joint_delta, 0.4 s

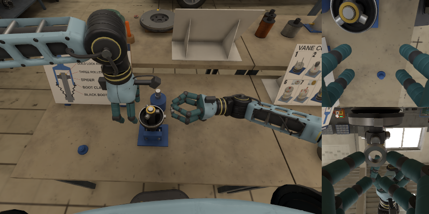R joints 40 64 -72 105 -8 47 -30, 403 -79 234, 6 100 0, -100 6 0, 24, tips 18 -20 131, 19 21 131, -19 12 130, -19 -12 129. L joints 106 34 -95 119 -77 87 -102, 369 66 296, 0 0 -100, -100 9 0, 57, tips 19 37 131, 19 -37 131, -19 -36 131, -19 36 131. Torso joints 754. Base. Head -4 56. Camera 124 -7 662, 55 -4 -83, -8 -100 0

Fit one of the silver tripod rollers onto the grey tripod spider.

R493490502502504487492486t500505499i500492498 L500501500501500500500499t500500500i500500500m500500500r500500500 B500500500
